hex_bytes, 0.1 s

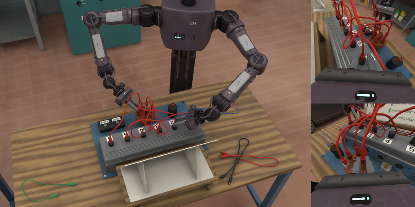R -92 1454 1220, 75 48 -46, -53 0 -85, 14. L 123 1420 1092, -82 54 18, 21 0 98, 23. Base. Camera 1590, 1 76 65, 100 -1 0

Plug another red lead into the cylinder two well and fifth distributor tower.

7D07FF818800800800FFF8257FA778800800800C9C800800800
